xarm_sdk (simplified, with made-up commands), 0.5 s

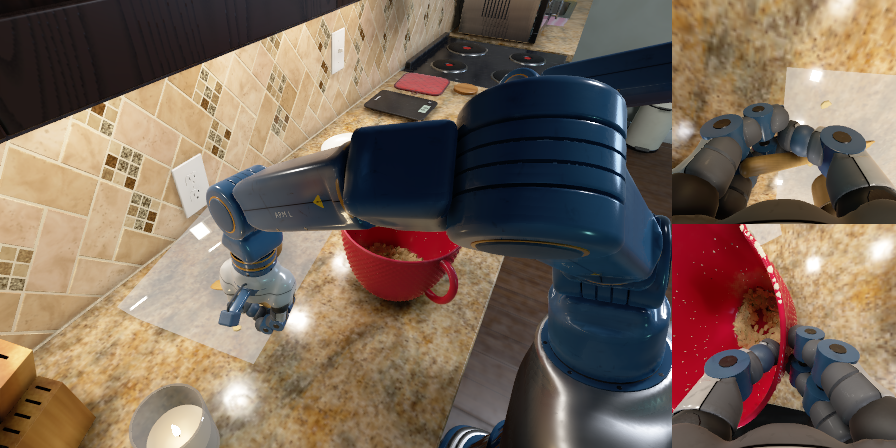R 166 430 1058, -31 41 -86, 92 -9 -38, 1, tips 0 -13 116, 15 11 120, -15 11 120. L -184 578 996, -3 2 -100, -28 96 3, 0, tips 0 6 107, 16 -6 110, -16 -5 110. Camera -435 306 1491, 65 37 -66, 50 -86 1
right.set_servo_cartesian([165.6, 429.9, 1058.3, -156.1, -20.1, 75.6])
right.set_gripper_position(9)
right.move_thumb(0.0, -13.0, 116.4)
right.move_index(15.1, 10.9, 119.7)
right.move_middle(-15.1, 10.9, 120.4)
left.set_servo_cartesian([-183.9, 578.5, 996.2, 178.3, -1.1, -163.6])
left.set_gripper_position(0)
left.move_thumb(0.0, 6.4, 107.2)
left.move_index(15.9, -5.6, 110.2)
left.move_middle(-15.9, -5.4, 110.4)

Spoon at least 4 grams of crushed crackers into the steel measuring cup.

right.set_servo_cartesian([166.2, 429.8, 1058.3, -156.0, -20.2, 75.5])
right.set_gripper_position(0)
right.move_thumb(0.0, -7.2, 112.9)
right.move_index(14.4, 6.9, 117.7)
right.move_middle(-14.4, 8.2, 119.3)
left.set_servo_cartesian([-186.9, 569.7, 976.3, 179.0, -0.8, -163.6])
left.move_thumb(0.0, 6.0, 107.0)
left.move_index(14.9, -5.0, 109.8)
left.move_middle(-14.9, -4.5, 109.5)
